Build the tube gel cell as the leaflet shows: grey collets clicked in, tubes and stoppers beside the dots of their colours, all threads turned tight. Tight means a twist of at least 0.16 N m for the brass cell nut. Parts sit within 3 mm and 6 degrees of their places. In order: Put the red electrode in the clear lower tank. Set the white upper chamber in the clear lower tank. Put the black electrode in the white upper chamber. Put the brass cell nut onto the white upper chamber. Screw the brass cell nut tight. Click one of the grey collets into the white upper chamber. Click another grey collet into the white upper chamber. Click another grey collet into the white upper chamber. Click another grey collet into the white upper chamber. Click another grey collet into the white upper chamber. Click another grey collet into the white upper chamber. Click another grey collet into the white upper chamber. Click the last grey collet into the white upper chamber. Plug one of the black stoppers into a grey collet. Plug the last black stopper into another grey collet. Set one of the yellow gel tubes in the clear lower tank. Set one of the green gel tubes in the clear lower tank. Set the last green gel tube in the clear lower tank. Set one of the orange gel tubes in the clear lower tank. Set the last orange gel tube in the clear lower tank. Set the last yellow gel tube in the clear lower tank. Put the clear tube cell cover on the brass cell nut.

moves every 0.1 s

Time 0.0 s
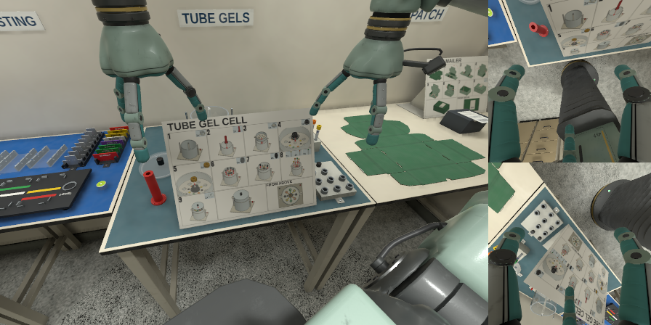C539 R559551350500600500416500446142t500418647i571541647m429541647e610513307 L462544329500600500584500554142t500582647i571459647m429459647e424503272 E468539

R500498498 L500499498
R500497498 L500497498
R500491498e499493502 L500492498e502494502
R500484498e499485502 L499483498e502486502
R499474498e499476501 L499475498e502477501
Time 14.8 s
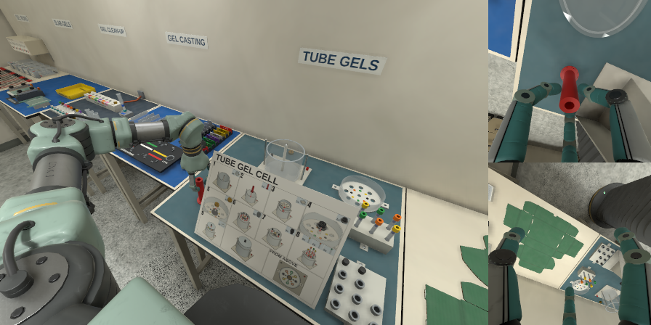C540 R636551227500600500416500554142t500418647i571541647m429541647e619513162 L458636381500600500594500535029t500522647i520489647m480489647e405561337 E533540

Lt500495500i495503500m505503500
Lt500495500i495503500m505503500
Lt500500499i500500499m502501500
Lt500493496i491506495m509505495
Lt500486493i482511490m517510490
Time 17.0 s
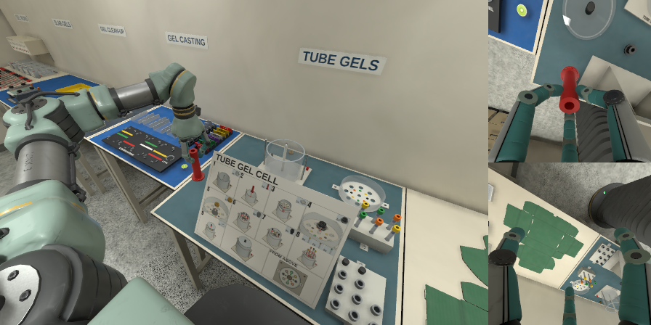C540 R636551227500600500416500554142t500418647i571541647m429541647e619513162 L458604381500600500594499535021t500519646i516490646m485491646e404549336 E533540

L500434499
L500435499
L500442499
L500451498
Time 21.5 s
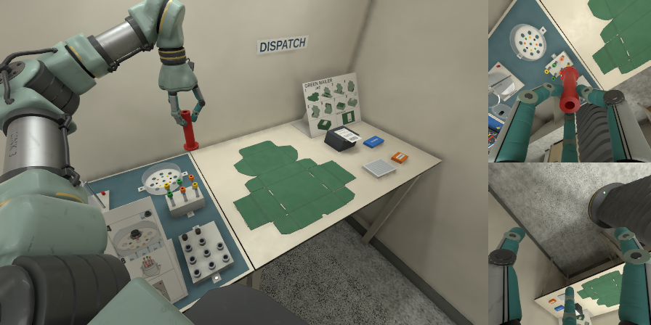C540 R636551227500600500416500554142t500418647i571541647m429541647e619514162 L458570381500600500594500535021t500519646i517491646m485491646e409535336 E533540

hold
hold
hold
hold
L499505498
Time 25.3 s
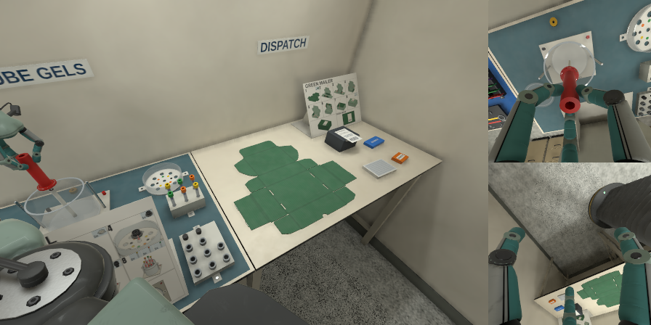C540 R636551228500600500416500554142t500418647i571541647m429541647e619513163 L345592359500600500572500569021t500519646i517491646m485492646e373547296 E533540

L499506497502502499500
L499509497502508499500
L500510497501515499500
L500510498500521500500
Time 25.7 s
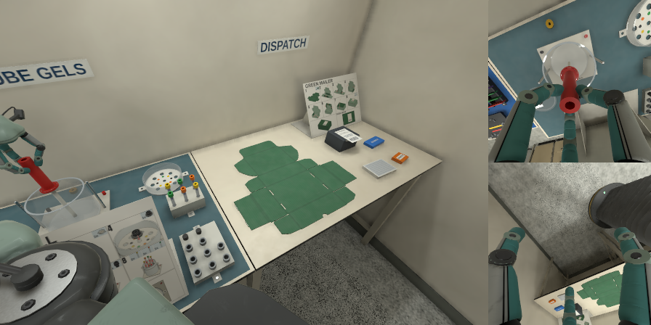C540 R636551228500600500416500554142t500418647i571541647m429541647e619513163 L345596359501600502579498561021t500519646i517491646m485492646e372548294 E533540

L500510498500523500500
L501508499500519500500
L501505498501514500500
L500502498501508500500t501481490i478516485m518511489
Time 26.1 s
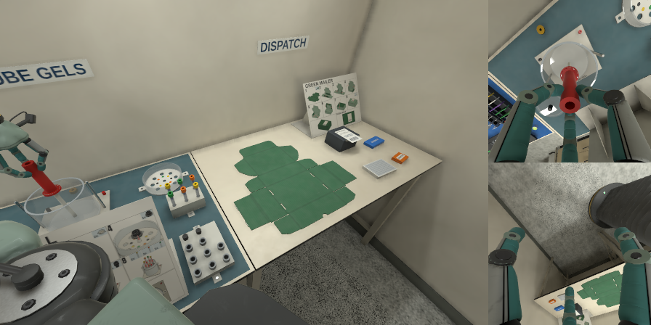C540 R636551228500600500416500554142t500418647i571541647m429541647e619513163 L345599359501600502591498542021t500519646i517491646m485492646e372548294 E533540

hold
hold
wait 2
L501498499
L501499499
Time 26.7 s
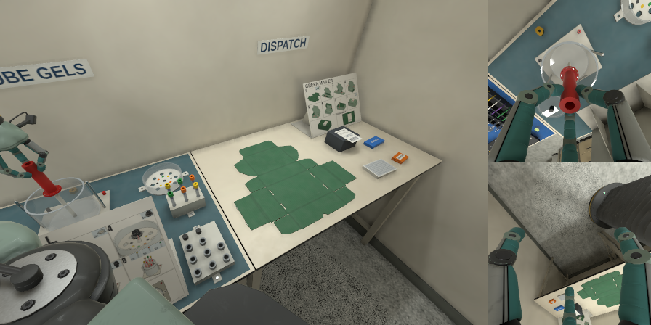C540 R636551228500600500416500554142t500418647i571541647m429541647e619513163 L345599359501600502591498541021t500519646i517491646m485492646e372548293 E533540

L501504499
L500511498
L500522498t501481490e498512501
L500529498t501481491m517511490
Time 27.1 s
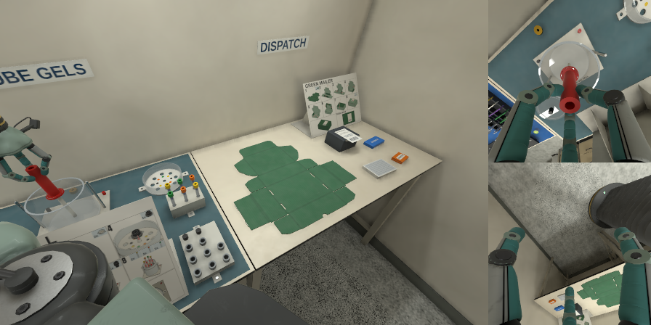C540 R636551228500600500416500554142t500418647i571541647m429541647e619513163 L345605359501600502591498541021t500519646i517491646m485492646e372550293 E533540

L500534499t501481490
L500535499t501481490
L500536499t501481490
L501536499t501481490
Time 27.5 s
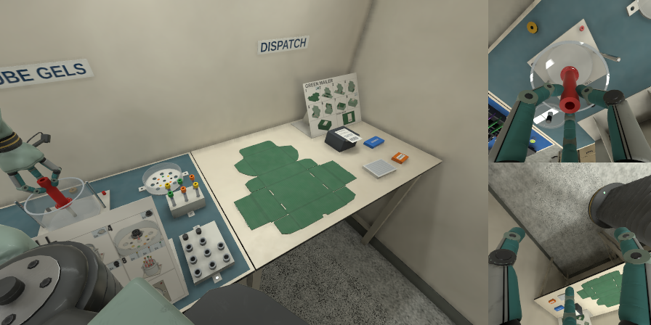C540 R636551228500600500416500554142t500418647i571541647m429541647e619513163 L345616359501600502591498541021t500519646i517491646m485492646e372554293 E533540

L501536498t501481490e501514503
L500534498t501481490e501514504
L500528498t501481490e501512504
L500521499t501481490e502507502
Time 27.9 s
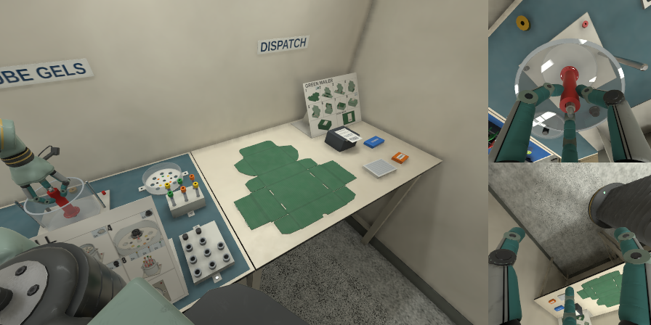C540 R636551228500600500416500554142t500418647i571541647m429541647e619513163 L345629359502600502591498541021t500519646i517491646m485492646e372559294 E533540

L501514499t501481490i479516486e501505503
L501509499t501481490e501505502
Lt501481490e500504502
Lt501481490i478516485
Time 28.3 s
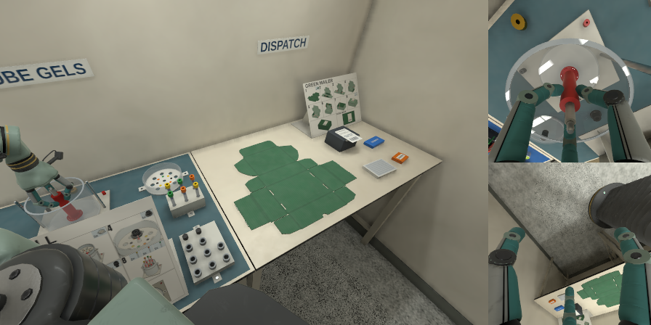C540 R636551228500600500416500554142t500418647i571541647m429541647e619513163 L345633359502600502591498541021t500519646i517491646m485492646e372560295 E533540

L500499498t501481490
Lt501481490
Lt501481490i479516486
Lt501485493i483512490m513508493
Lt500495498i494504497m504503498
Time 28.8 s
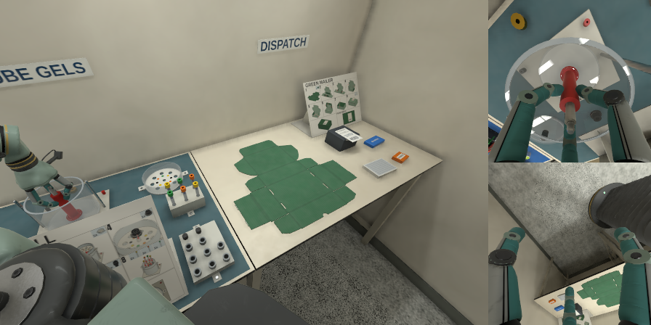C540 R636550228500600500416500554142t500418647i571541647m429541647e619512163 L345632359501600502591498541021t500519646i517491646m485491646e372560294 E533540

L500497499t500501500i501500500m499500500
L500496499t500502500i502499500m498499500
L500493499t500503500i502499500m498499500
L500484498t500504500i503498500m497498500
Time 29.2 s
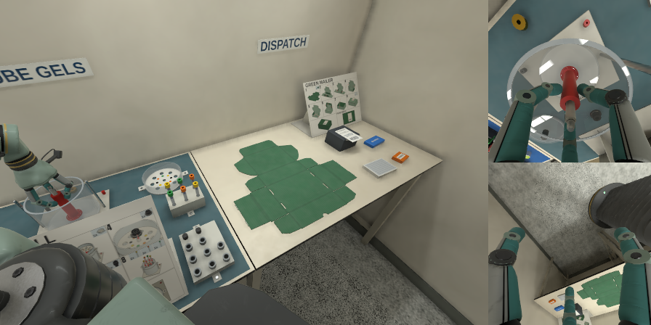C540 R636550228500600500416500554142t500418647i571541647m429541647e619512163 L345631359502600502591498541027t500523647i519489647m482490646e372560294 E533540

L500473498t500506500i505497500m494496500
L500462498m494496500
L501457499
L501463498
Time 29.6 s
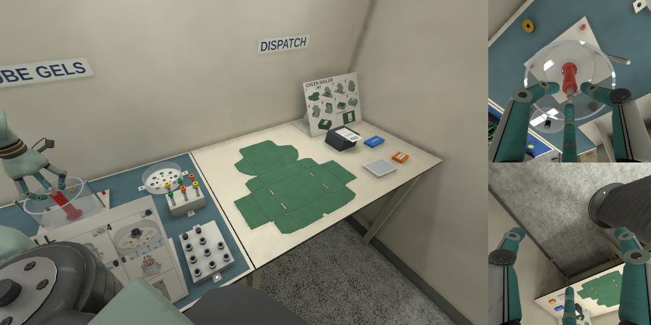C540 R636550228500600500416500554142t500418647i571541647m429541647e619512163 L345619359501600502591498541039t500528647i524487647m477486646e372556293 E533540

L501473499
L500485499
hold
hold
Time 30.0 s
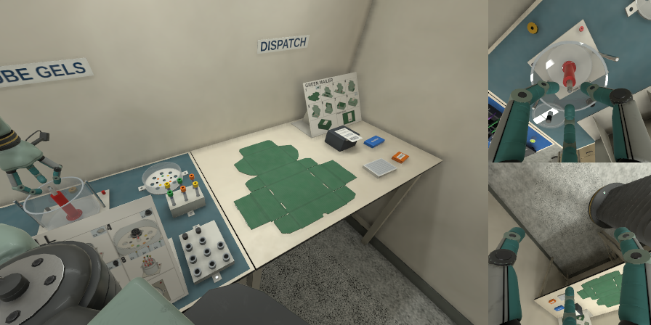C540 R636550228500600500416500554142t500418647i571541647m429541647e619512163 L345614359501600502591498541039t500528647i524487647m476486646e371553293 E533540

L500498498
hold
Li501499500m499500500
Lt500513503i511493503m489494503
Lt500540502i535479502m465480502
Lt500564490i557467491m443467491
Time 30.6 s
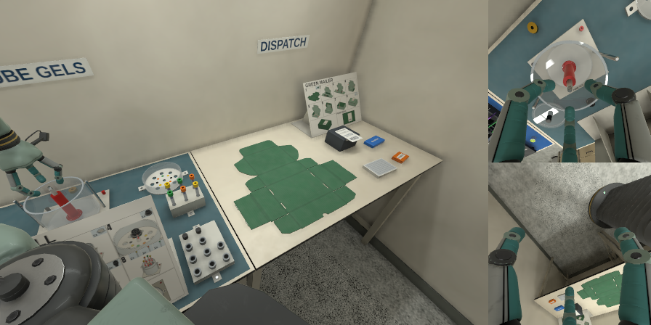C540 R636550228500600500416500554142t500418647i571541647m429541647e619512163 L345614359501600502591498541068t500543650i536479650m464480650e371553293 E533540

Lt500562480i559466479m441466479
Lt500543479i541477479m459476479
Lt500519487
Lt500510493
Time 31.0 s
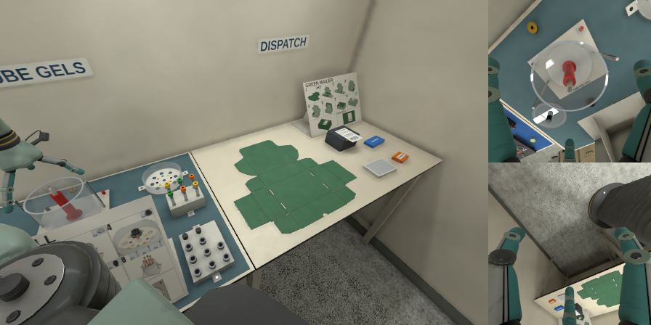C540 R636550228500600500416500554142t500418647i571541647m429541647e619512163 L345614359501600502591498541142t500603633i594446631m406446630e371553293 E533540

Lt500507493
Lt500502497
L501498499
L502494500500501500500
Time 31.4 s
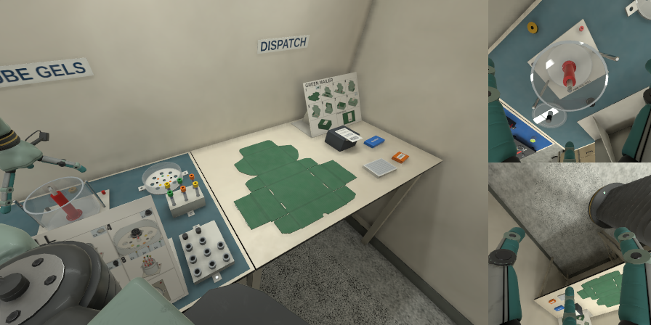C540 R636550228500600500416500554142t500418647i571541647m429541647e619512163 L345614359501600502591498541142t500609627i596445629m404445629e371553293 E533540

L506489503t500496503i496502502m505503503
L517490511500503500500t500495504i495503503
Re501500500 L530495520500505501500t500495504e505502514
L543503529499508501500t500495504i496502502m504502502e508505521
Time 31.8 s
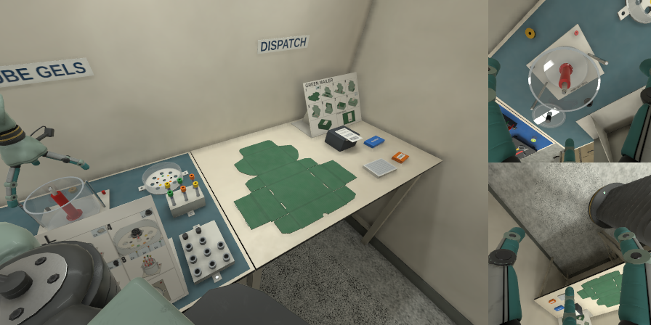C540 R636550228500600500416500554142t500418647i571541647m429541647e619513163 L350612362501600502593498538142t500604631i591448632m409448632e372553295 E533540

L551509534500509501500t500496504i495503503m505503503e511505527
L554514537500510500500t500496504e513504530
L554517536500509500500t500495503i493504505m507504505e517504533
L554518536500509500500t500499500i499501501m501501501
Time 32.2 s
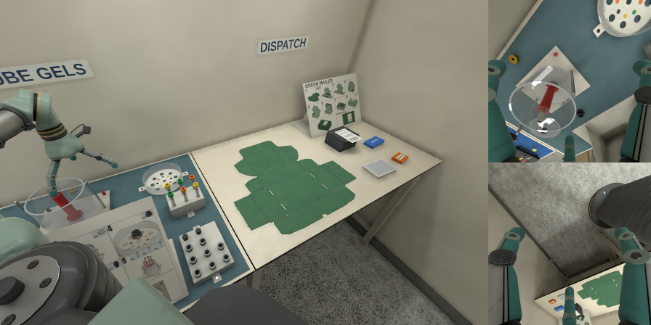C540 R636551228500600500416500554142t500418647i571541647m429541647e619513163 L367617375501600501596499527142t500599635i586451635m415451635e377555304 E533540

L553518536500509500500t500500501
L554518536500510500500t500501500i502499499m498499499
L554519536500510500500
L554520536500510500500
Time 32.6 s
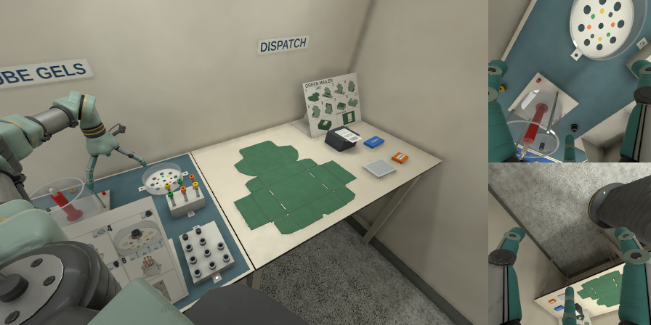C540 R636551227500600500416500554142t500418647i571541647m429541647e619513162 L385624388500600500599499516142t500599636i586451636m414451636e385556318 E533540

L553521536500509500500
L551524535500509500500
L549527532500509500500
L541530527501507500500e541514533
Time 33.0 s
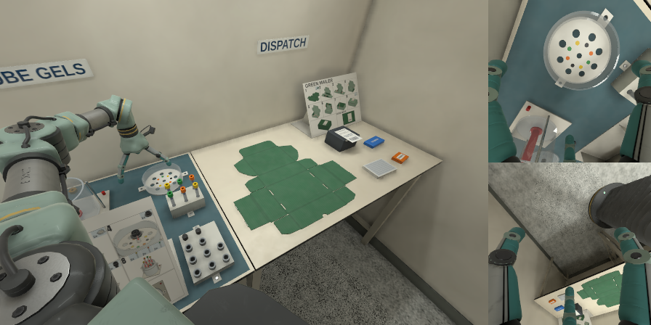C540 R636551227500600500416500554142t500418647i571541647m429541647e619513162 L403633400500600499600500506142t500599636i586451636m414451636e398560331 E533540

L531531520501505500500
L518526512501503500500
L509519505
L503510501
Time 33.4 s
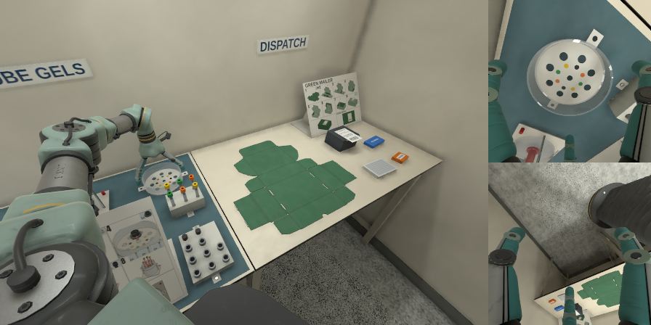C540 R636551227500600500416500554142t500418647i571541647m429541647e619513162 L411642406500600500600500501142t500599636i586451636m414451636e408565338 E533540

hold
hold
hold
hold
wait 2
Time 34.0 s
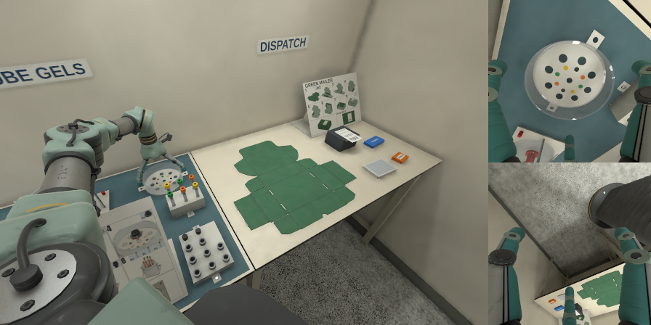C540 R636551227500600500416500554142t500418647i571541647m429541647e619513162 L412644406501600500600499501142t500599636i586451636m414451636e408566338 E533540

hold
L500497498
hold
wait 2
L500504499t500499501i498501501m502501501
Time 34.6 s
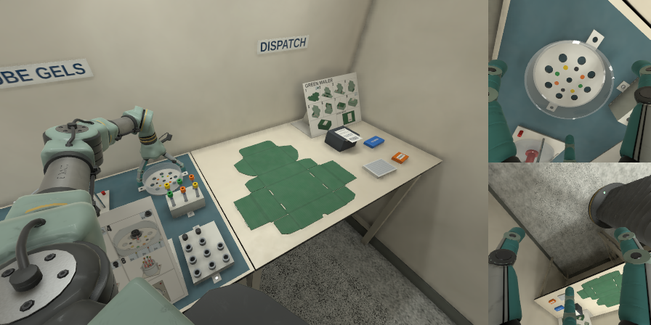C540 R636551227500600500416500554142t500418647i571541647m429541647e619513162 L412643406500600500600500501142t500599636i586451636m414451636e408565338 E533540

L500511499t500495503i493504504m507504504
L500519499t500499501i499500501m501500501
L500522499t500495503i493504504m507504504
L500520499t500501499i502499499m498499499
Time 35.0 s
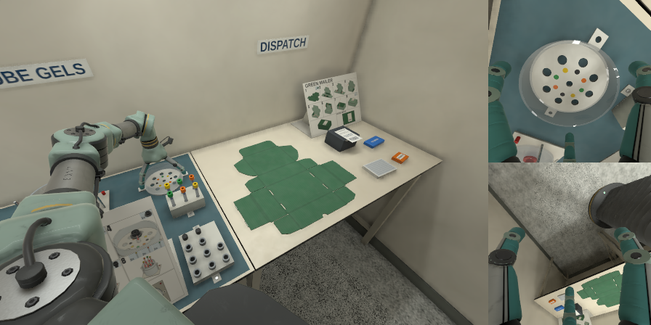C540 R636551227500600500416500554142t500418647i571541647m429541647e619513162 L412649406500600500600500501142t500596638i582453638m418453638e410568339 E533540

L500516499
L500509499
hold
L499499498500501501500
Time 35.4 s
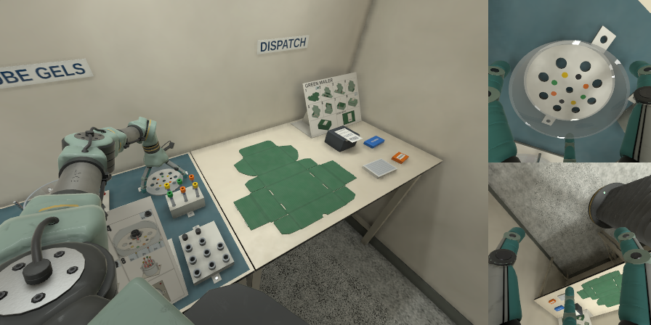C540 R636551227500600500416500554142t500418647i571541647m429541647e619513162 L411654406501600500600499501142t500597637i584452637m416452637e412571339 E533540

Lt500497503i497501503m503502503
Lt500496503i496502503m504502503
Lt500496503i495502503m504502503
Lt500495503i495503504m504502503
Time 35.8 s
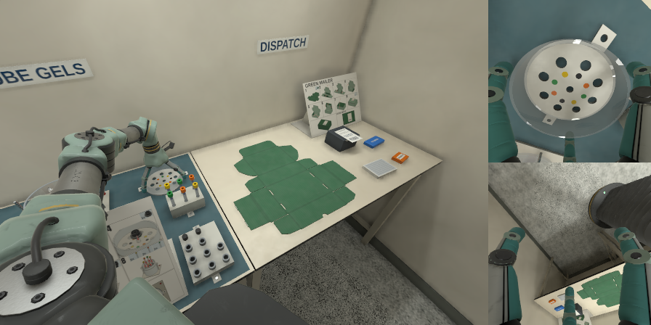C540 R636551227500600500416500554142t500418647i571541647m429541647e619513162 L411654406500600500600500500142t500593640i581454640m419454640e412571340 E533540

Lt500496503m504502503
Li497502503
Lt500497502i500500499m504502503
Lt500496502m504502503
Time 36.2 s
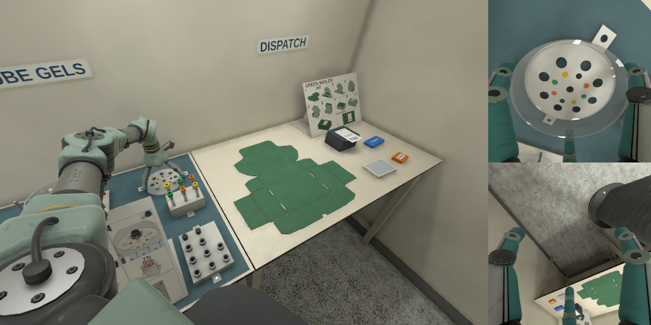C540 R636551227500600500416500554142t500418647i571541647m429541647e619513162 L411653406500600500600500500142t500589643i579455641m423455643e412571340 E533540

Lt500500499i497502502m501501501
Lt500491503i482510508m514509506
Lt500480506i467519510m530518508
Lt500471508i457524509m540523508
hold
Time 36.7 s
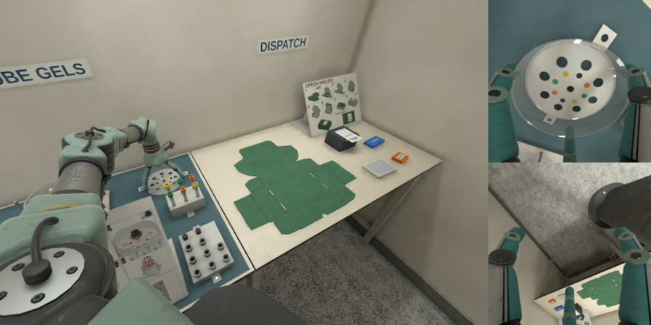C540 R636551227500600500416500554142t500418647i571541647m429541647e619513162 L411653406500600500600500500142t500587643i574457643m427459644e412571340 E533540

Lt500471507i461522508m536520507
Lt500472507i461523508
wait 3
L500492499
L500483499
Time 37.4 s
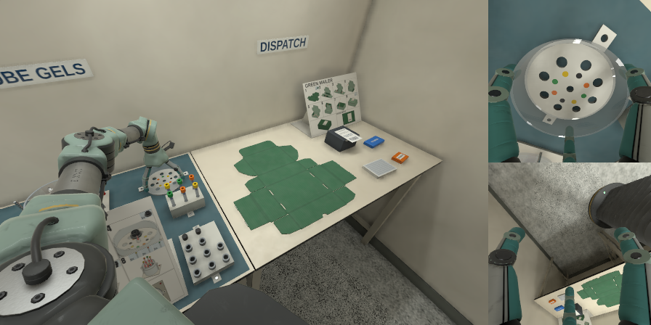C540 R636551227500600500416500554142t500418647i571541647m429541647e619513162 L411653406500600500600500500142t500586643i574457643m428458644e412571340 E533540

L500466499
L500450498m535522507
L500437498
L500431498
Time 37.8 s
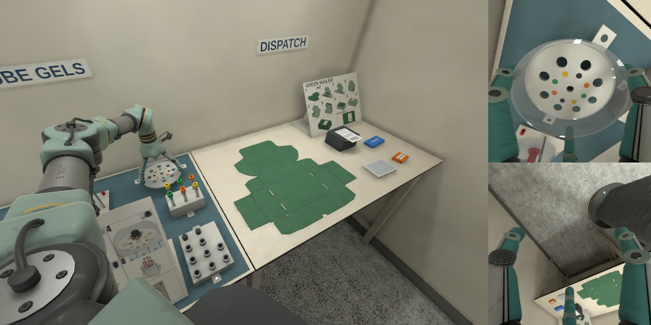C540 R636551227500600500416500554142t500418647i571541647m429541647e619513162 L411640406500600500600500500142t500586643i574457643m428458644e407563337 E533540

L500429498t500471507i462524508m534522507
L501430499
L500437499
L501446499
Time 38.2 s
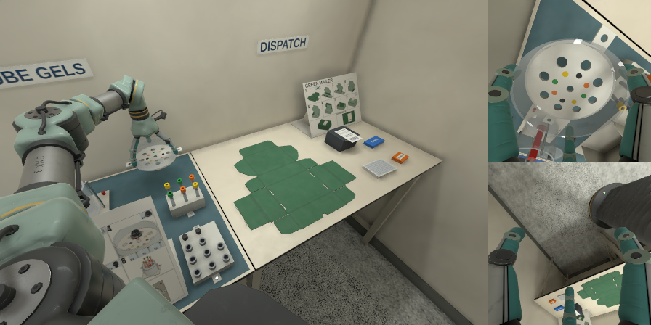C540 R636551227500600500416500554142t500418647i571541647m429541647e619513162 L411617406500600500600500500142t500586643i574457643m427458644e404554336 E533540

L500460498
L500472498
L500484498i463525508
hold
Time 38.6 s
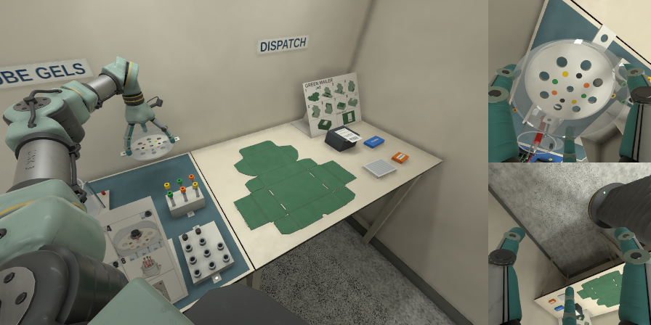C540 R636551227500600500416500554142t500418647i571541647m429541647e619513162 L411606406500600500600500500142t500586643i574457643m428458644e404550336 E533540

hold
hold
Li463525508m533523507
B495503501
B487509504
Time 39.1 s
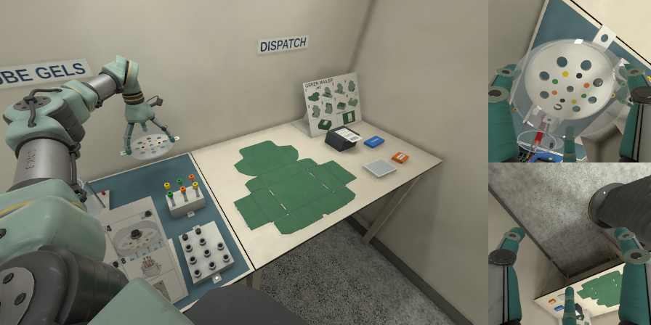C540 R636551227500600500416500554142t500418647i571541647m429541647e618513162 L411606406500600500600500500142t500587643i574457643m427458644e404550335 E533540

B477516507
L494498496501499499500 B468522510
B459527512
B453531515
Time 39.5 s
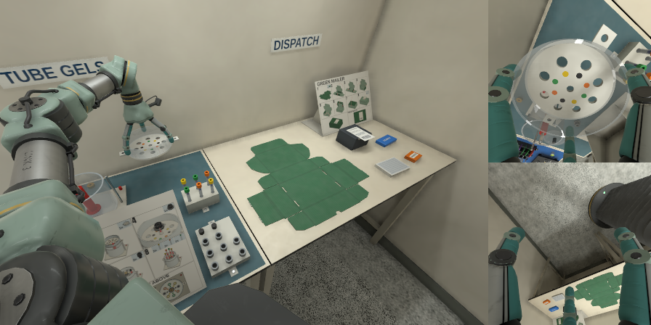C540 R635551226499600500416500554142t500418647i571541647m429541647e617513160 L410605405500600500600500500142t500586643i574457643m427458644e401550334 E533540

Lt500470508i464526508m532523507 B448534516
B444537517
B442538517
B442539518
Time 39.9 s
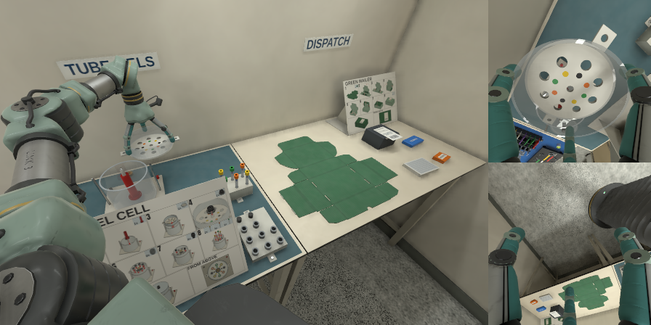C540 R636551227500600500416500554142t500418647i571541647m429541647e619513161 L411606406500600500600500500142t500587643i574457643m427458644e404550335 E533540

B443537518
B446536517
B451532515
Li465527508 B458528513
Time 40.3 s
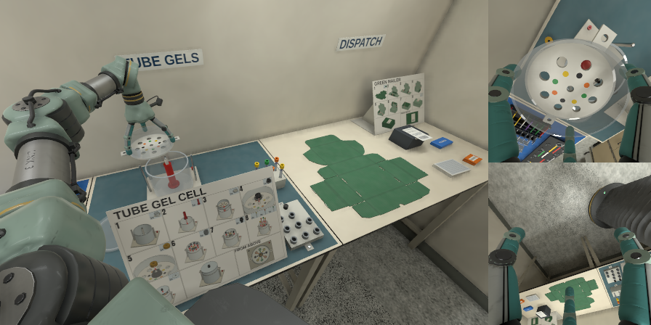C540 R636550227500600500416500554142t500418647i571541647m429541647e620513162 L412606406500600500600500500142t500587643i574457643m427459644e406550336 E533540

B466523511
B474518508
B483511505
hold
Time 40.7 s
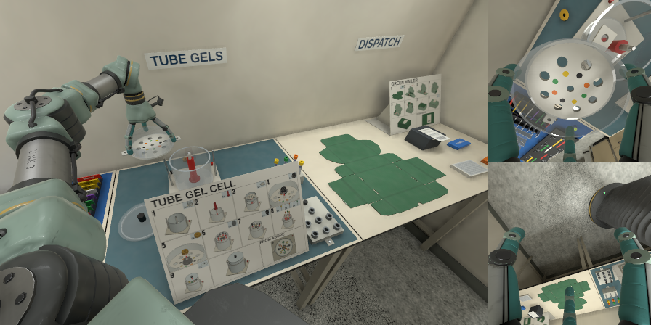C540 R637551227500600500416500554142t500418647i571541647m429541647e621513163 L413606406500600500600500500142t500587643i574458643m427459644e406550337 E533540

Lt500469508m531523507
hold
hold
hold
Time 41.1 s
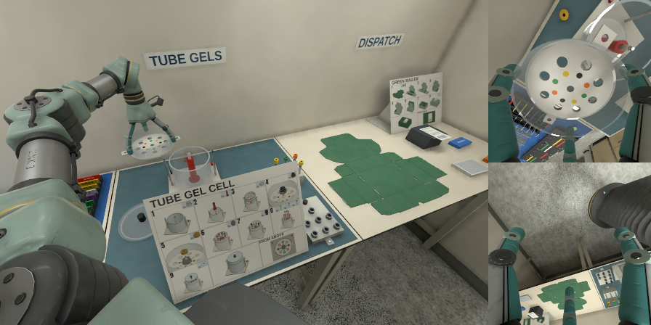C540 R636552227499600500416500554142t500418647i571541647m429541647e618513162 L412606406500600500600500500142t500587643i574458643m427459644e404550336 E533540

hold
hold
Lt500468508i466527508m530523507
hold
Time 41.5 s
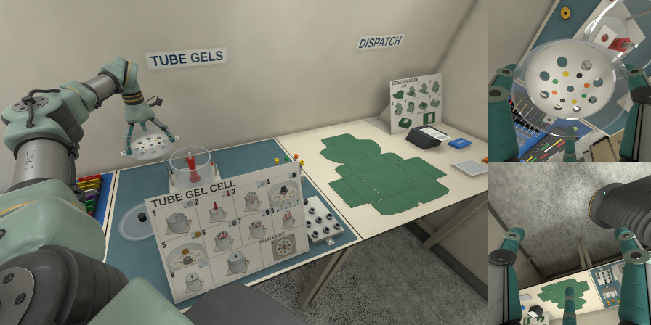C540 R636551227500600500416500554142t500418647i571541647m429541647e619513162 L411606406500600500600500500142t500587643i574458643m427459644e405550336 E533540

hold
hold
hold
hold
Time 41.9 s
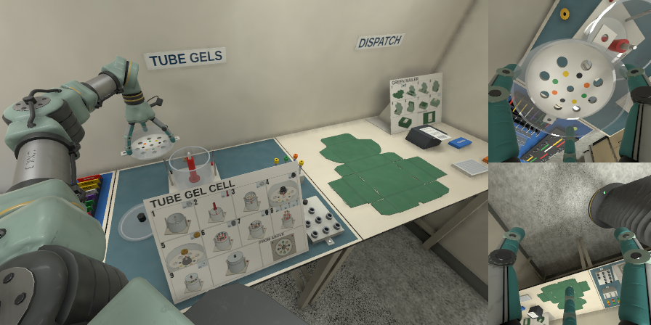C540 R636551227500600500416500554142t500418647i571541647m429541647e619513162 L411606406500600500600500500142t500587643i574458643m427459644e404550335 E533540

L506497498500501500500i466528508m529522507
L516497498500503500500
L533497499500506500500
L548497499500508500500
